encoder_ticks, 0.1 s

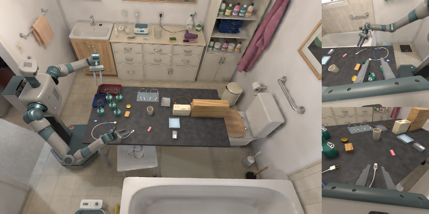R joints 37 35 -25 94 -114 66 -23, 747 -214 87, 52 57 -63, 74 -67 0, 38. L joints 54 52 -22 125 -71 82 -17, 490 169 345, 12 -79 -61, -99 -13 -2, 39. Torso joints 696. Base. Camera 971 -1026 1592, 6 59 -81, 100 -5 4
2467,2445,1765,3116,751,2797,1784,38,2659,2641,1803,3474,1241,2986,1859,39,696,0,0,2048

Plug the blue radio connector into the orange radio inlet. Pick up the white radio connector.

2457,2425,1757,3082,729,2775,1768,38,2671,2572,1758,3437,1264,3027,1771,39,695,0,0,2048
